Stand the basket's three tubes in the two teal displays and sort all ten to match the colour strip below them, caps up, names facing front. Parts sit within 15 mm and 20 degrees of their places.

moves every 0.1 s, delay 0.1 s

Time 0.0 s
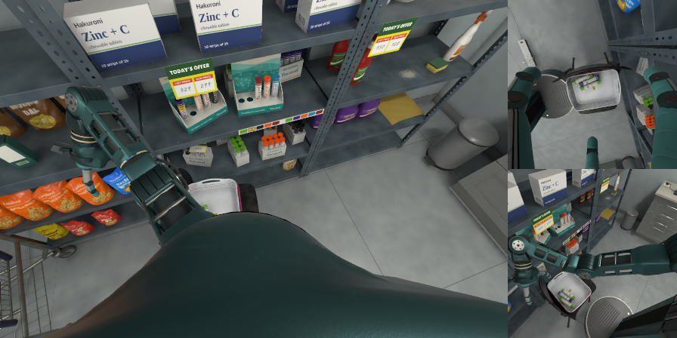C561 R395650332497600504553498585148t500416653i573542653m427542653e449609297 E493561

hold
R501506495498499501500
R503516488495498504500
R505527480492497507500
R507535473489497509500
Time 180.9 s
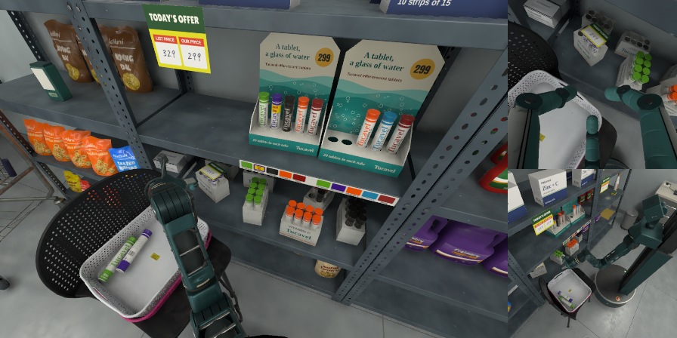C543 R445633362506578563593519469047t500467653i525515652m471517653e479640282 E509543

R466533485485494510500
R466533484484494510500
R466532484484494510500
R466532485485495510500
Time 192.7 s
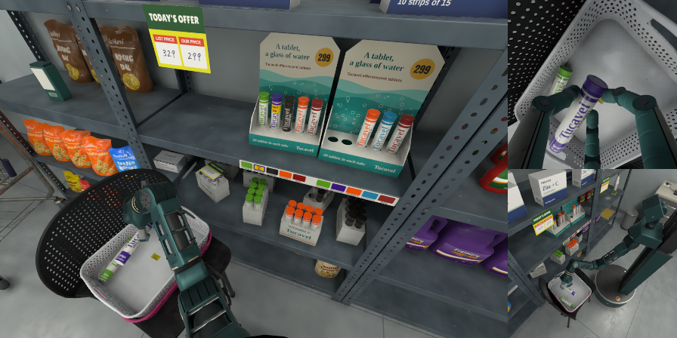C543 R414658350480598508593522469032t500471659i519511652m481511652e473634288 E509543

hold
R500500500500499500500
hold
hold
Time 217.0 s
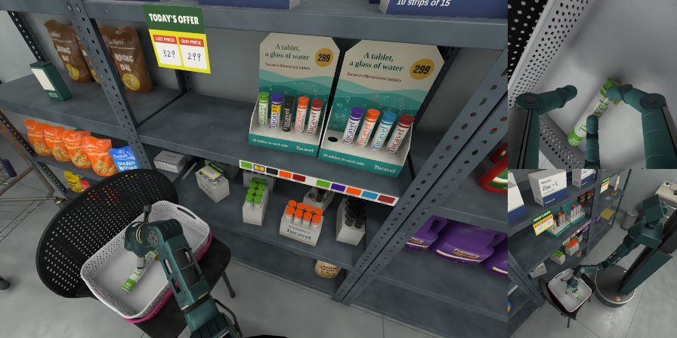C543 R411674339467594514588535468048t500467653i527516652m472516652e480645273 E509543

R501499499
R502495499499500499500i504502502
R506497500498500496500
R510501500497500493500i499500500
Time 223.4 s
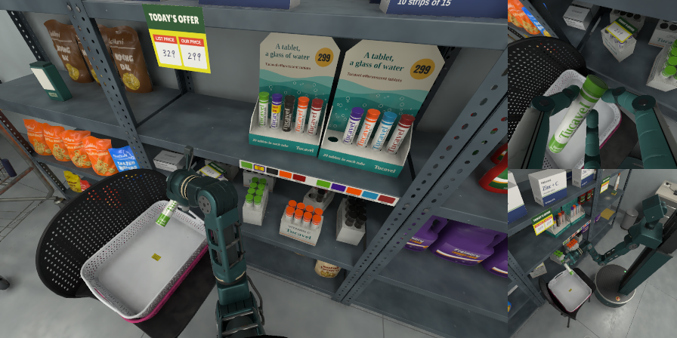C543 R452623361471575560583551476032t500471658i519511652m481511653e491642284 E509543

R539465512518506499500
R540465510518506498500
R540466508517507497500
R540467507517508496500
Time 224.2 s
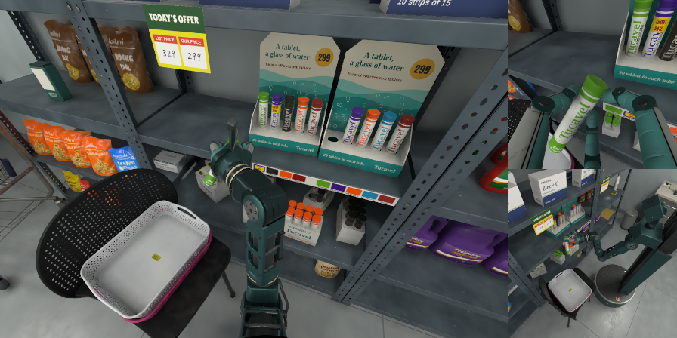C543 R487593369493536593584552486032t500471658i519511652m481511653e504641286 E509543

R541474499514510492500
R541476498513510491500
R541478497511511490500
R541481496510512489500
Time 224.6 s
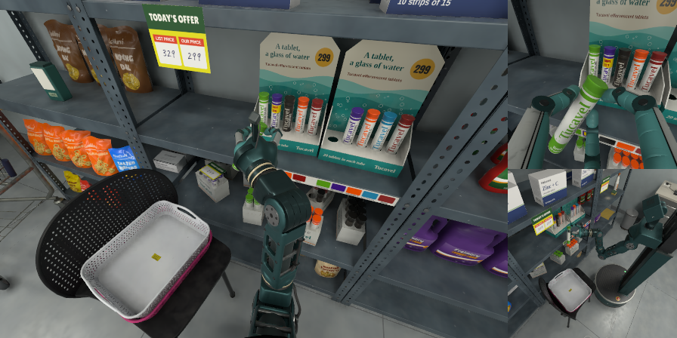C543 R508580368513515598589542482032t500471658i519511652m481511653e511641285 E509543

R541483495509512489500
R540486494508512488500
R540488494507512487500
R539490494506513487500
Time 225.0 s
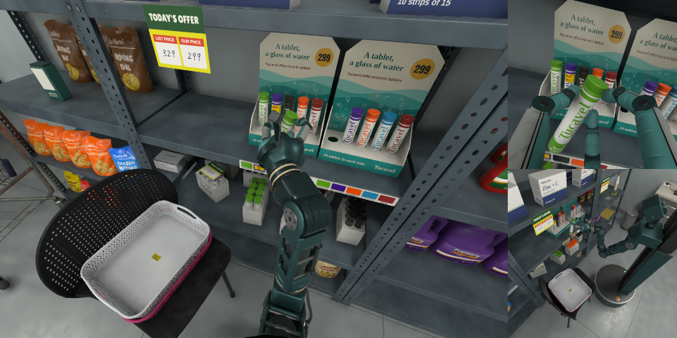C543 R526574366531498595591528470032t500471658i519511652m481511653e517641284 E509543

R539492493504513487500
R539493492503513486500
R539493494503513486500
R538494500502513487500
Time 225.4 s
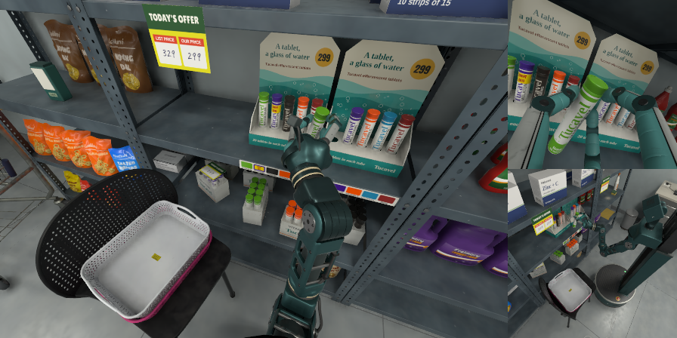C543 R542570363545487588589514456032t500471658i519511652m482511653e520641282 E509543

R535496518501510491500
R530497536501506495500
R523499545
R517501543500500499500
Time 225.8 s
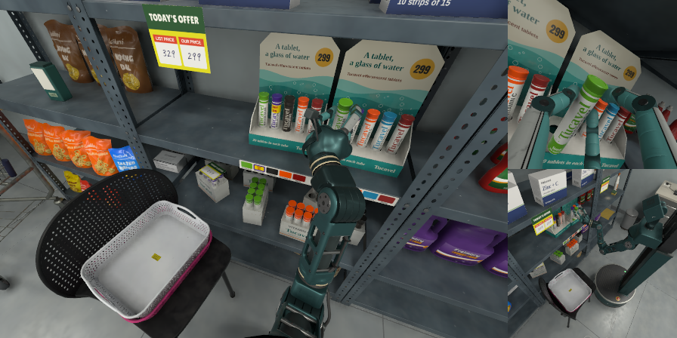C543 R557568375554479581584504445032t500471658i519511652m482511652e525637287 E509543

R510505530
R505509517
R501507507
R500503502
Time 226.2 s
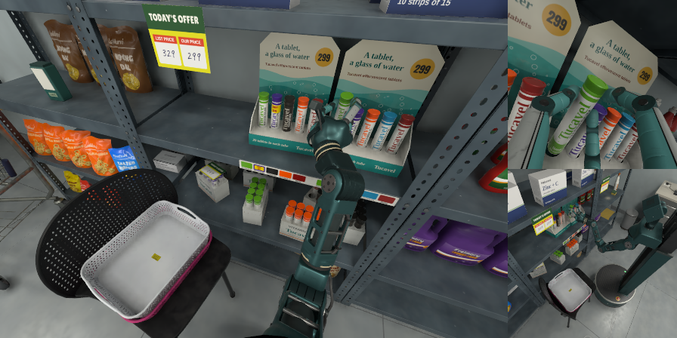C543 R561571384554479582584503446032t500471658i519511652m482511652e526635290 E509543

hold
hold
R499499501501499499500
R499499501501499498500
R500501501
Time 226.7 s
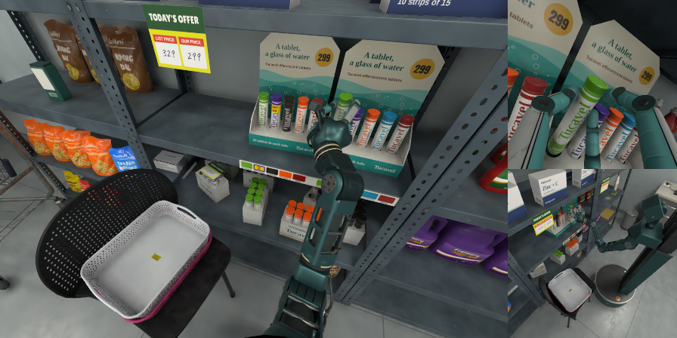C543 R560571384553478582584503447032t500471658i519511652m482511652e526635289 E509543

R500502500
R500503500
R500504501
hold
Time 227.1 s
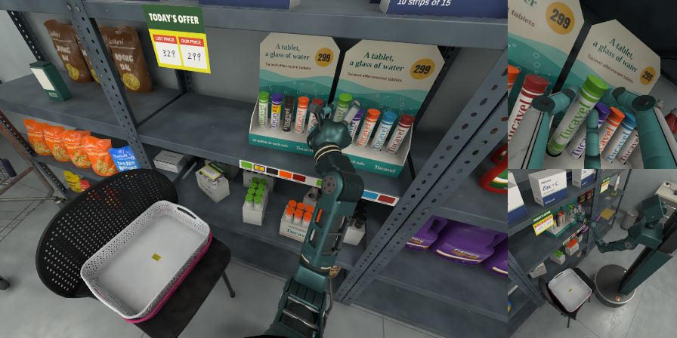C543 R560572384553477582584502447032t500471658i519511652m482511652e526635289 E509543

R500502500
R499502498
R499502498
R500504499
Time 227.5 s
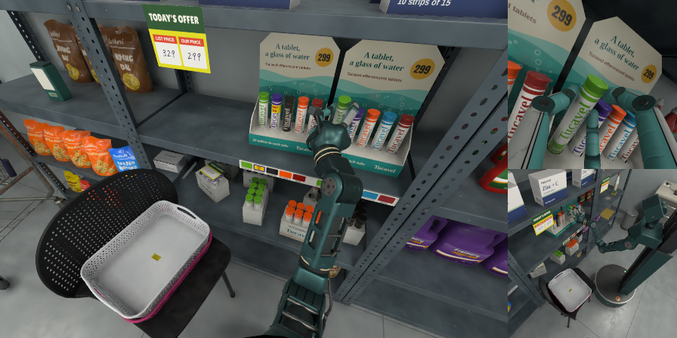C543 R560574384553478582585502447032t500471658i519511652m482511652e525636288 E509543

R501506501
R501505501
hold
hold
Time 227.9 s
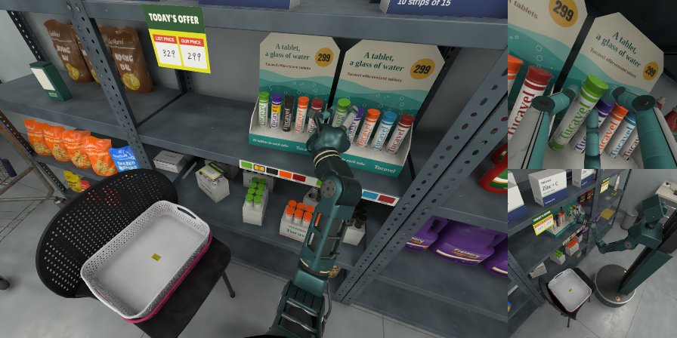C543 R561575384552477582585502447032t500471658i519511652m482511652e525637287 E509543

hold
R502506504498500501500
R503512508495500502500
R503514509493500502500
R503511507494500502500
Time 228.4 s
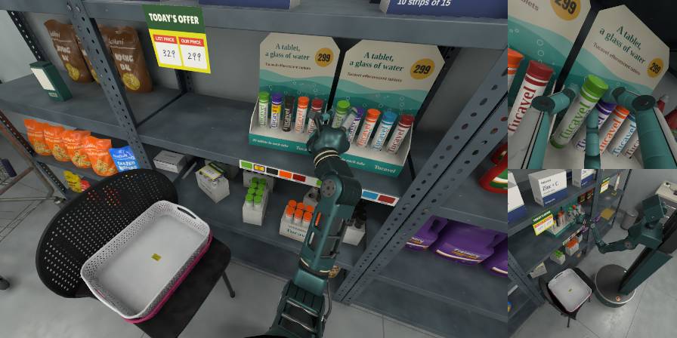C543 R561579387553483583584501446032t500471658i519511652m482511652e525636288 E509543

R502506503
R501502500499500501500
hold
hold
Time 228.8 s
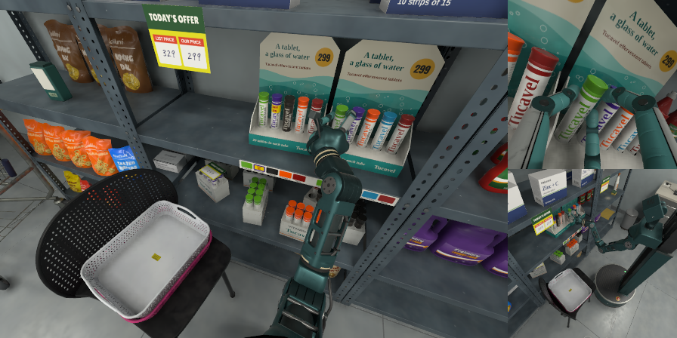C543 R562582388553487584585501447032t500471659i519511652m482510652e525636288 E509543

hold
hold
R500499501
hold
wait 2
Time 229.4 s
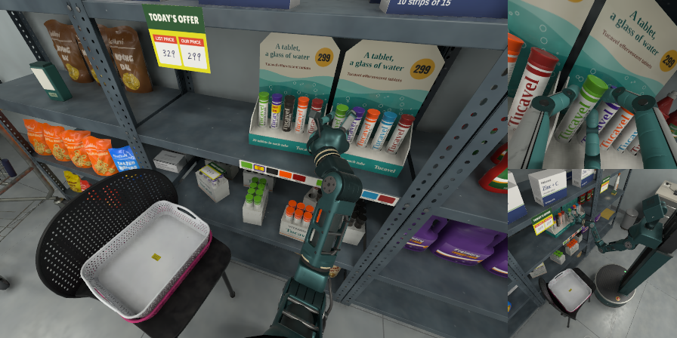C543 R562581388553487584585501447032t500471659i519511652m482510652e525636288 E509543

Rt500491498i503502500m497502500
Rt500493498i505503500m495503500
Rt500493497i506503500m494503500
Rt500488498i502501500m498501500
Rt500486500i498499500m501499500
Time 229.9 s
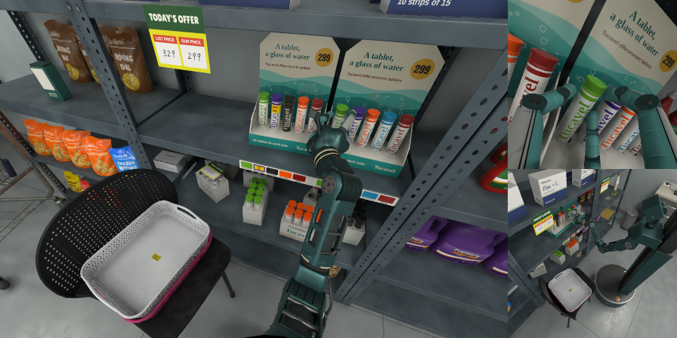C543 R562581388553487584585501447042t500464656i523513652m478513652e525636289 E509543

Rt500490501m503499500
Rt500496501
Rt500501500
Rt500504499
